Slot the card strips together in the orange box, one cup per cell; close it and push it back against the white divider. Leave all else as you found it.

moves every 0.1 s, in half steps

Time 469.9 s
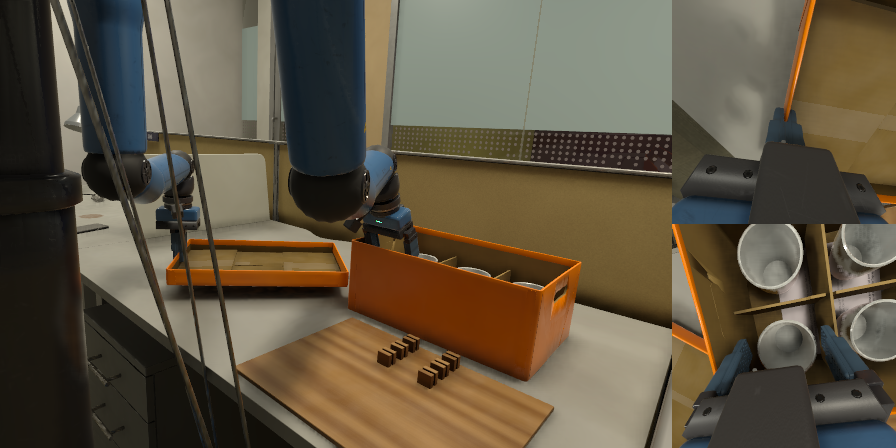C512 R537567475526593528573500432090e500516382 L408581504499600502599500514003e413521424

R506422471505484496500 L499388503513500498500
R511446446510468493500 L501388502513500498500
R512466425514458487500 L504390505513500498500
R511476417518452482500 L513392509513502500500
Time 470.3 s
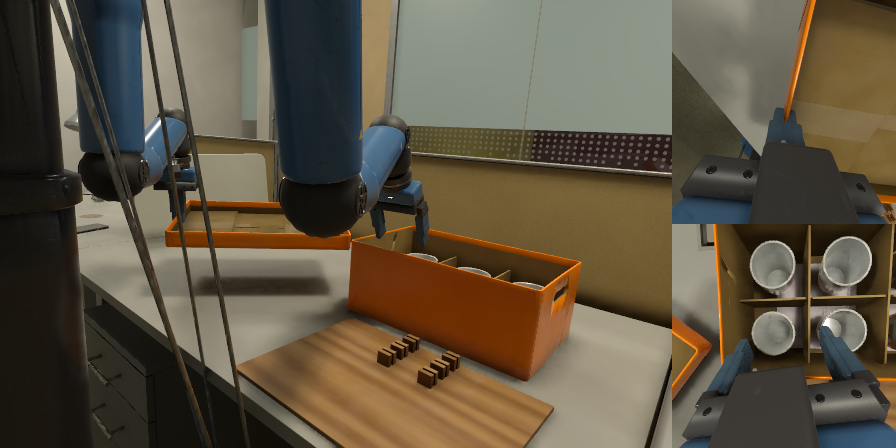C512 R539553465524589539586500449079e498519369 L408556505499599511599499513003e413521422

R505478424522452476500 L535406521513506498500
R502476437523456473500 L559424534512512497500
R499480452525458470500 L580454545509516496500
R500484464526462467500 L594480552505518496500
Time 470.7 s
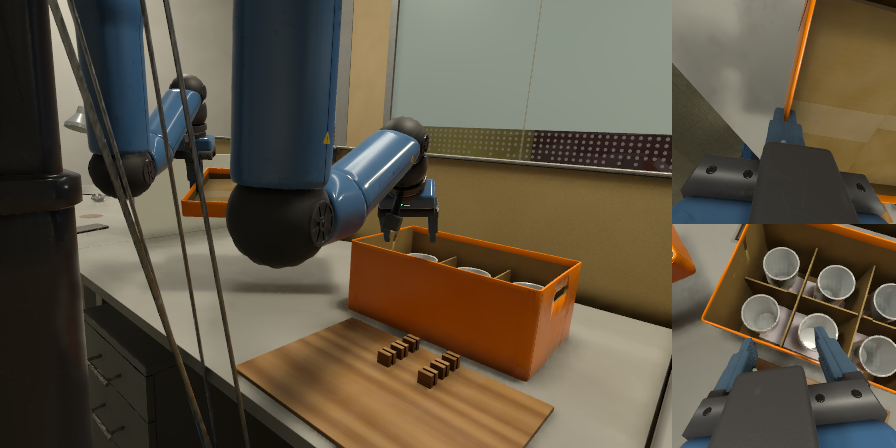C512 R540548450522575562597488480075e488520346 L420540512500598520600498505003e413521431

R503490474527470464500 L599494552500518496500
R506492481530476461500 L601498551497518495500
R506492484528480457500 L602500546494520496500
R504488485522484454500 L602500539493522499500
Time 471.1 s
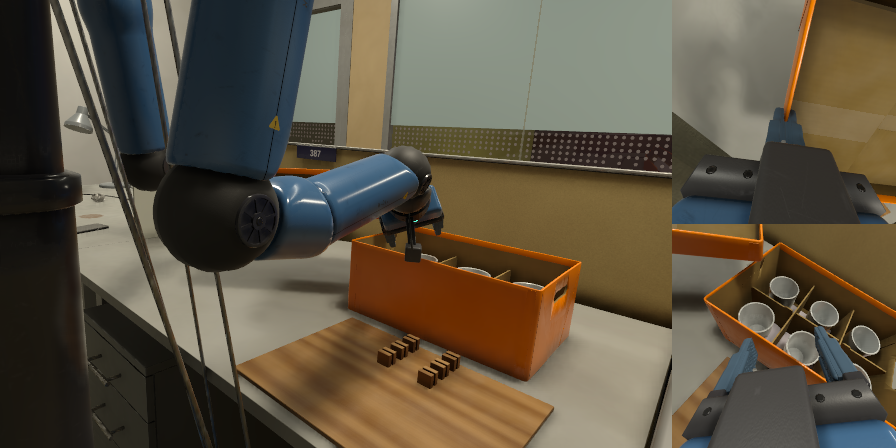C512 R541546446526553581593463494075e477517334 L442539523504598517600498491003e418519446

R502488486517490449500 L605500529493522499500
R500488487514492446500 L609500518493522499500
R500488487509496445500 L610500502493522499500
R499488485504500445500 L609500491493522499500
